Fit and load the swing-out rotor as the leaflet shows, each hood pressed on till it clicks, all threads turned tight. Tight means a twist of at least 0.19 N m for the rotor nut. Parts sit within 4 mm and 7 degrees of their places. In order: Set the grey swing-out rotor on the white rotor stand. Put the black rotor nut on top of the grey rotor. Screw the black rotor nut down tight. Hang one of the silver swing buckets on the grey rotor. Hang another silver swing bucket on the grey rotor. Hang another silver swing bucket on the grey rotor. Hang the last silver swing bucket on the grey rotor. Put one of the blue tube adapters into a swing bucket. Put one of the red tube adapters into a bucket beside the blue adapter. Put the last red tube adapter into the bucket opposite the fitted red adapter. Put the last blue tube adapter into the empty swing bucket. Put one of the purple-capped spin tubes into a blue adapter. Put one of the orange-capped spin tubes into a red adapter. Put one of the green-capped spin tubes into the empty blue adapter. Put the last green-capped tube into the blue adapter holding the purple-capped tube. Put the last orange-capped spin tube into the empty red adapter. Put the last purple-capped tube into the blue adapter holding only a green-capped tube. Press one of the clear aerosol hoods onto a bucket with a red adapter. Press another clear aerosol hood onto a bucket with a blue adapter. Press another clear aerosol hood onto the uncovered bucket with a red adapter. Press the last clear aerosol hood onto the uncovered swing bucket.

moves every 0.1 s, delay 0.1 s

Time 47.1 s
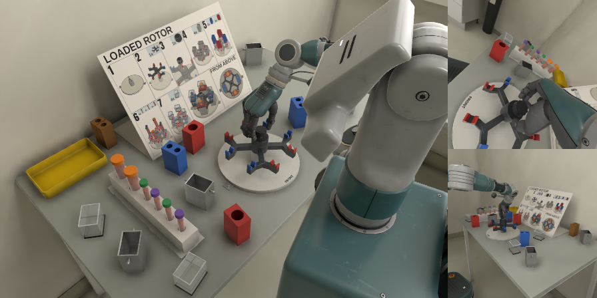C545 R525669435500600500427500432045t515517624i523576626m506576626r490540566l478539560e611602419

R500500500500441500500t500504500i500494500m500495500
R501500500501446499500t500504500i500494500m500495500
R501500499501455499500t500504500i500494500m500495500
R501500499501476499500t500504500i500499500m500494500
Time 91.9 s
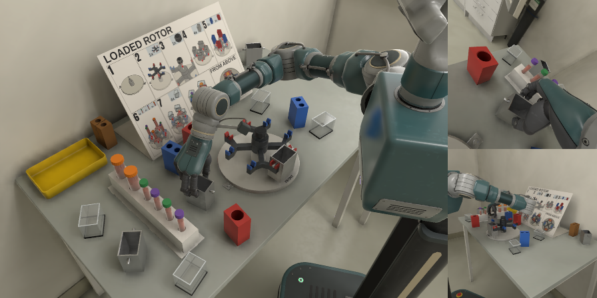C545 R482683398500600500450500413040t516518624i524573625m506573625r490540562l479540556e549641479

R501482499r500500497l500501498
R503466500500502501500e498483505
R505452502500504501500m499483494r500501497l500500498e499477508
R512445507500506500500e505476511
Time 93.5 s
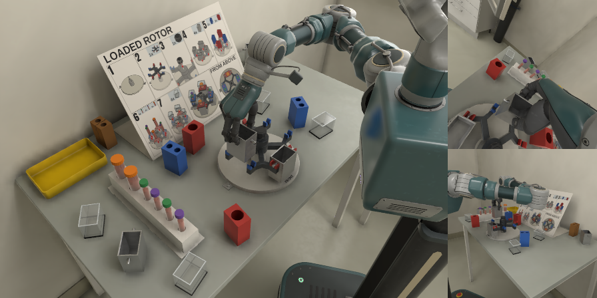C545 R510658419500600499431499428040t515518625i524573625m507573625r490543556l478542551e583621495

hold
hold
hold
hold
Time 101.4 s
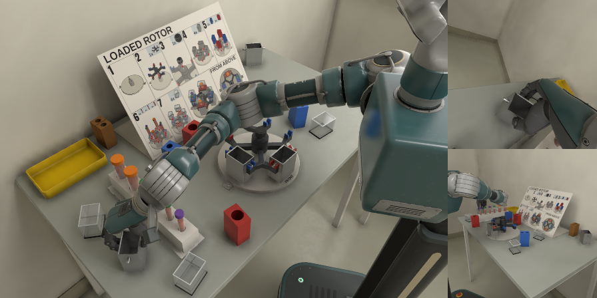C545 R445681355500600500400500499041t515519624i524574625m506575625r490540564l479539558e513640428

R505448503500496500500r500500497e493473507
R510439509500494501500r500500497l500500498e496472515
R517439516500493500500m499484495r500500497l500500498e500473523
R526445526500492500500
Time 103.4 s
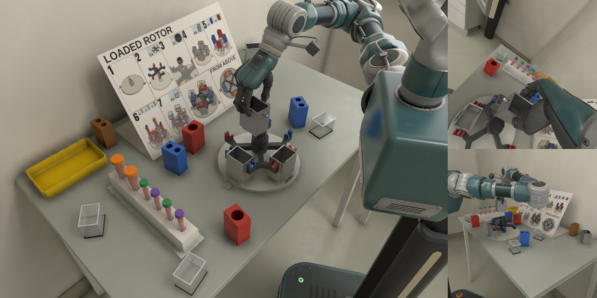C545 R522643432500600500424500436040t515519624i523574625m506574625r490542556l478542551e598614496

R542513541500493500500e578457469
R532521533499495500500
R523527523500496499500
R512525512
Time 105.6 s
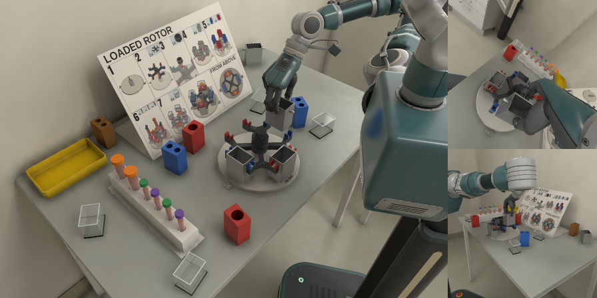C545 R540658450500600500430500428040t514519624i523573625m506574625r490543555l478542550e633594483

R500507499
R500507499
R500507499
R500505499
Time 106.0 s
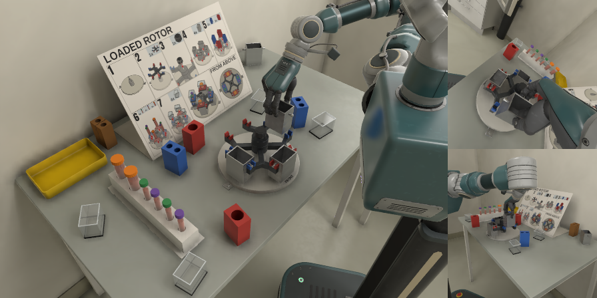C545 R540661450500600500430500429040t514519624i523573625m506574625r490543555l478542550e632594484

R500502498
R500500498
hold
hold
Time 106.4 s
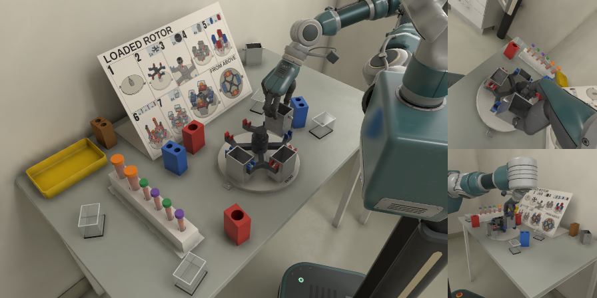C545 R539663450500600500430500429040t514519624i523573625m506574625r490543555l478542550e632595484

R500503499
R500509499
R500517499
R500523498
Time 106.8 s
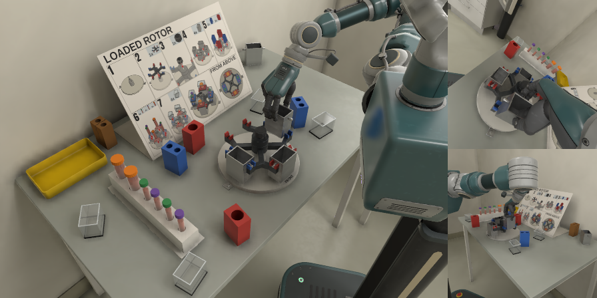C545 R539665450500600500430500429040t514519624i523573625m506574625r490543555l478542550e631595485

R500525498
R500523499
R500517499t503532491i499485497
R501511498
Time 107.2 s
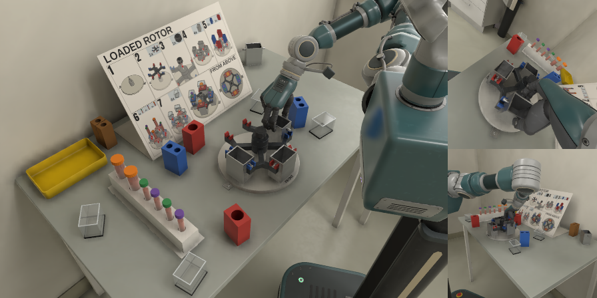C545 R539676450500600500430500429040t514519624i523573625m506574625r490543555l478542550e627596487

R501504498
hold
hold
hold
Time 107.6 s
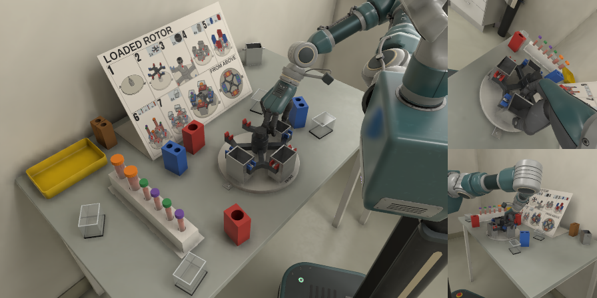C545 R540679450500600500430500429040t515519624i524574626m506574625r490543555l478542550e626597488

R500499499t501517497i500492499m500492498
R500498499t501500500i500499500m500499500
R500497498t500499500i500501500m500501500
R500495498t500499500i500502500m500502500
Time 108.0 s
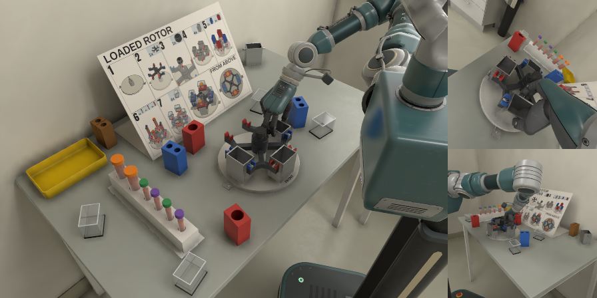C545 R539679450500600500430500429043t515517625i524574626m506574626r490543555l478542550e626597487

R500490498t500499500i500503500m500502500
R500483500i500501500
R500476508500504500500t500494500i500506500m500506500r500499502l500499501
R499474519500508500500t500490500i500510500m500511500r500498506l501498505
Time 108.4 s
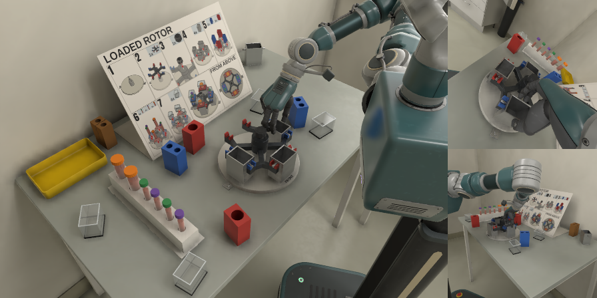C545 R539675450500600500430500429046t515515625i524577626m506576626r490543555l478542550e628596487

R498478534500514500500t500492500m500509500r500499504l500498504
R497485547500519500500t500496500r500497504l501498504
R496491554500523500500r500499505l500499504
R496495554500525500500
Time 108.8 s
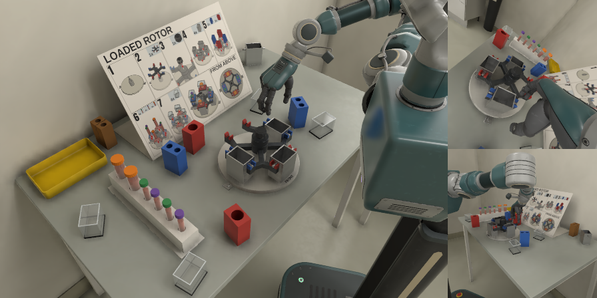C545 R539666464500600500417500444064t515507625i524586626m506586626r490541560l478540555e634592482

R496498553501528500500t500501500l500501503
R496499552501529500500r500500502l501500502
R497499551501530500500
R497500551501531500500r500500501
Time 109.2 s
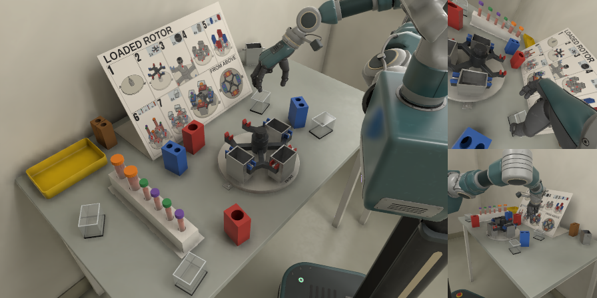C545 R537665487500600499402500480064t515507625i524586626m506586626r490540565l478539559e636588480

R496500550501531500500
R496500549501531500500
R496500549501532500500e483492506
R496500549501532500500
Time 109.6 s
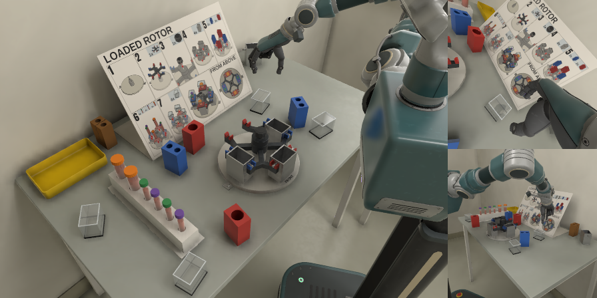C545 R536665510500600499403500525064t515507625i524586626m506586626r490540566l479539560e631583481

R496501549501532500500
R496501550501531500500
R496501551501531500500
R496502551501530500500
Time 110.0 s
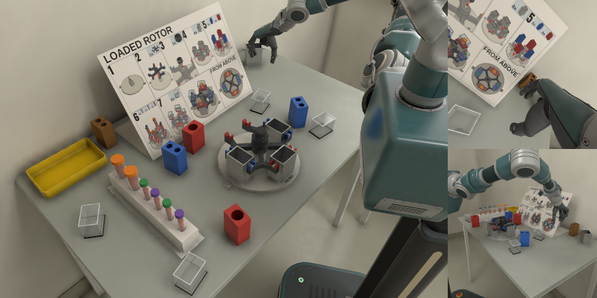C545 R535665531500600499425500566064t515507625i524586626m506586626r490540566l479539560e623583485

R496502552501529500500
R495503553501528500500
R495504554501526500500
R497506554501523500500
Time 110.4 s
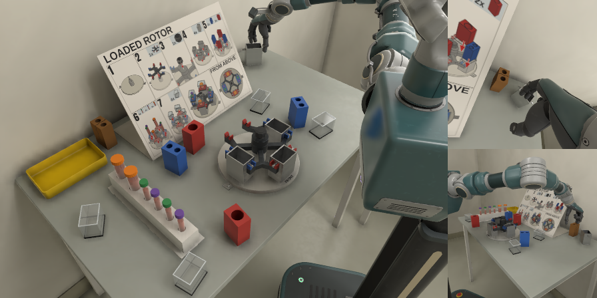C545 R533666554499600499459500591064t515507625i524586626m506586626r490540566l479539560e614596492

R499509548501519500500
R499512537501515499500
R498512522501509499500
R498512510501504499500
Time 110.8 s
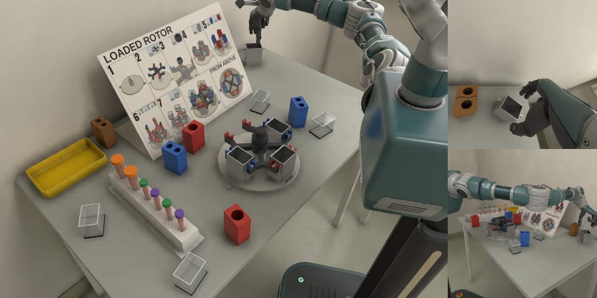C545 R532670575499600499487501599064t515507625i524586626m506586626r490540566l479539560e600621495

R501507503
hold
hold
R500499498
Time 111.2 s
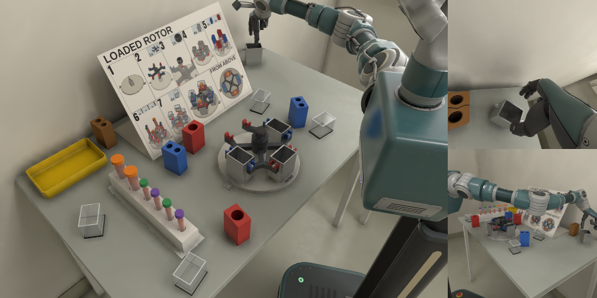C545 R532673578500600500491500600064t515507625i524586626m506586626r490540566l479539560e596625495

hold
hold
hold
hold
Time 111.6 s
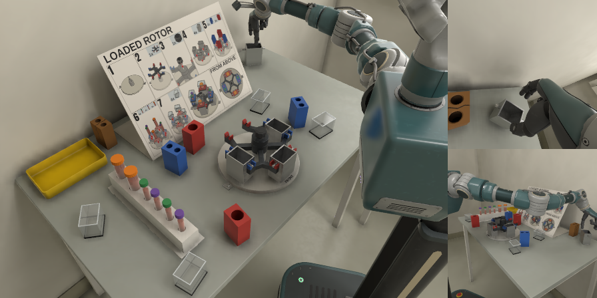C545 R531674578500600500491500600064t515507625i524586626m506586626r490540566l479539560e595625495

hold
hold
hold
R502498498
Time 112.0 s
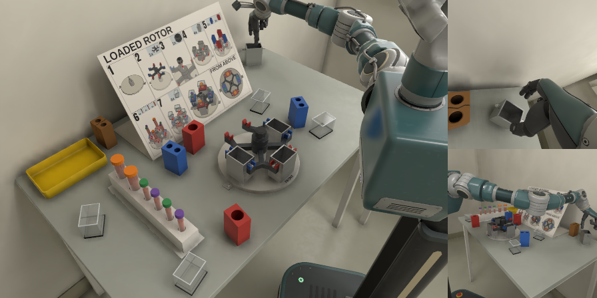C545 R531674578500600500491500600064t515507625i524586626m506586626r490540566l479539560e595625495

R502499497500501500500
R501502496
R500506494t500503500i500497500m500496500
R500511493t500504500i500496500m500495500
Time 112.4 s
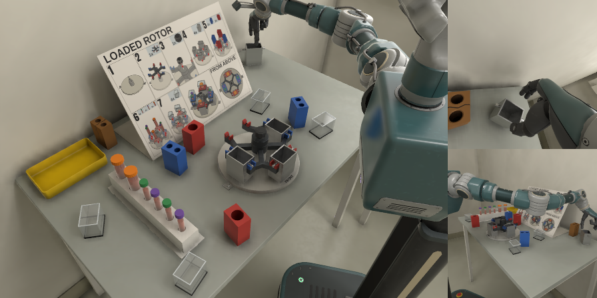C545 R531674578500600500491500600064t515507625i524586626m506586626r490540566l479539560e596625495

R500514494m500495500
R500515496t500504500i500496500m500495500
R501514497i500496500m500494500
R501510498t500504500i500496500m500494500
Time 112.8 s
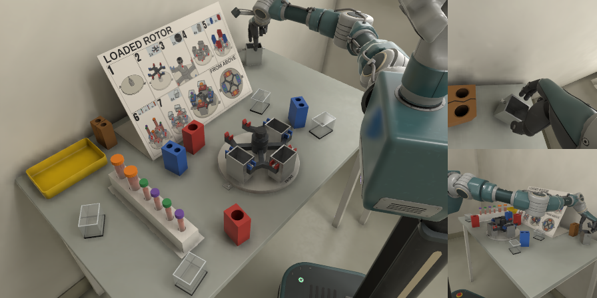C545 R531680576500600500491500600055t515511625i524582626m506581626r490540566l479539560e596626495

R501506498t500504500i500495500m500494500
Rt500504500i500494500m500499500
Rt500504500i500494500
Rt500504499i500497499m500501499
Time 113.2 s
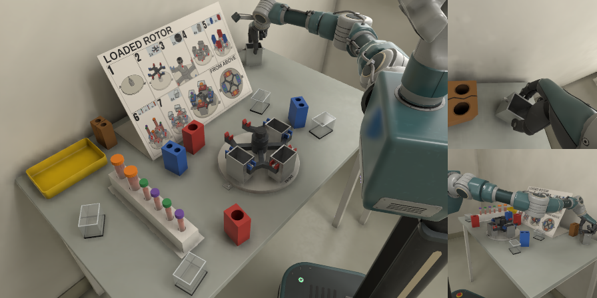C545 R531683576500600500491500600046t515516625i524576626m506576626r490540566l479539560e596627495

Rt500505499i500499499
Rt501509499i499493499m500494499r500500499l500500499
Rt502520496i499487498m500488497r500500497l500500498
R501499499t503531491i498481496m500483495l500500497
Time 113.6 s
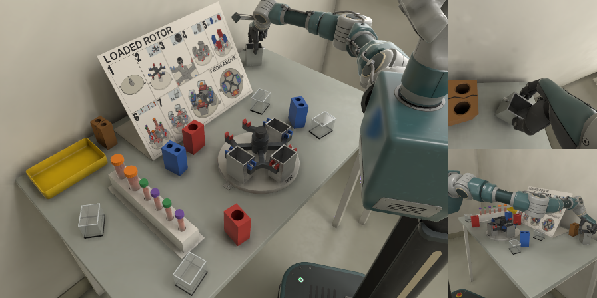C545 R531683576500600500491500600042t515518624i524575625m506576625r490540566l479539559e596627495

Rr500500497
Rt503532491i498482496r500500497l501501497
R501494498m499485495r500500497e498497501
R501486498r500500497l501501498
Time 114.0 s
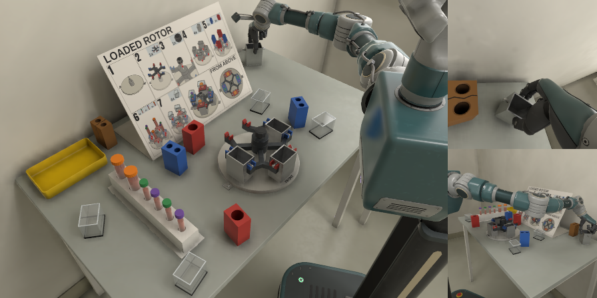C545 R531683576500600500491500600040t515519624i524574625m507574625r490540562l479539556e596627495

R501470498r500500497l500500498
R501455498
R503449494r500501498l500500498
R503453487500499500500
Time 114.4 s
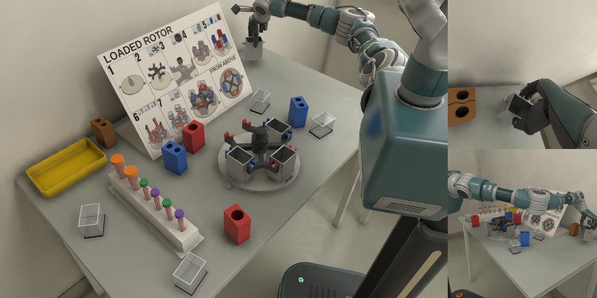C545 R531673576500600500491500600040t515519624i524574626m506574625r491540559l479540553e597623495

R506462473500497500500
R508470455500494501500r499501499l500501499
R509477442500492500500
R508483435500492500500e533447486
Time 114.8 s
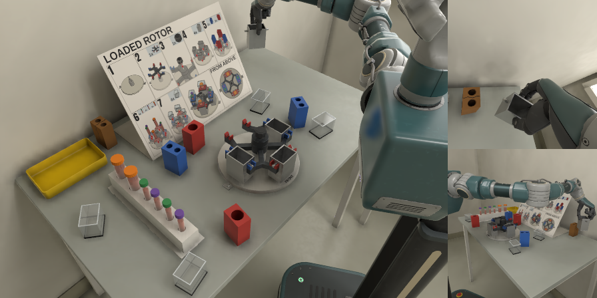C545 R533658566500600500487499599040t515519624i524574626m506574625r490541558l479540552e608609495

R505490434499491500500t504532490r500501499l500501499e528459484
R503493435498490500500
R500494435498489500500
R498494435499488500500
